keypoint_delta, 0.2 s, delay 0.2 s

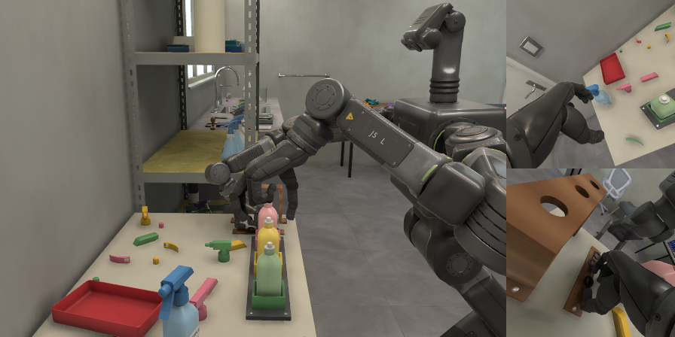R -5 552 1271, 0 100 0, 100 0 -3, 20, tips 17 23 106, 17 71 107, 6 43 74, -10 40 66, -21 39 60. L 25 272 704, 0 100 0, 100 0 -2, 68, tips 15 -5 124, 24 -88 125, 6 -89 125, -10 -40 66, -22 -39 59. Base. Camera 564, 0 26 97, 100 0 0

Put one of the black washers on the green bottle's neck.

R499504500505501500495501501t501505500i501495500m500500500r500500500l499500500 L500500500505500499496500500t500500500i500500500m500500500r500500499l500500500 B500500500
